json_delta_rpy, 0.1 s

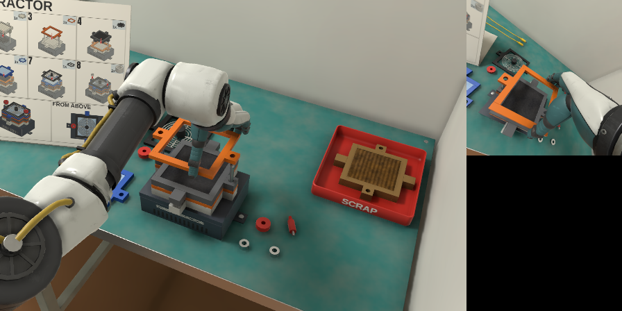R 453 -479 151, -1 6 -100, 100 2 0, 96, tips 16 -19 120, 22 112 121, 4 111 123, -12 111 120, -28 103 103. Base. Camera -126 -735 733, 68 25 -69, 39 -92 6

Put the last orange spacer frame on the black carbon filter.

{"arm": {"position": {"x": 0.0, "y": 0.4, "z": -2.2}, "thumb": {"thumb_x": -0.1, "thumb_y": -1.2, "thumb_z": 0.0}, "index": {"index_x": 0.0, "index_y": 0.9, "index_z": -1.0}, "middle": {"middle_x": -0.3, "middle_y": 1.7, "middle_z": -0.8}, "ring": {"ring_x": 0.8, "ring_y": 1.8, "ring_z": -0.1}}}
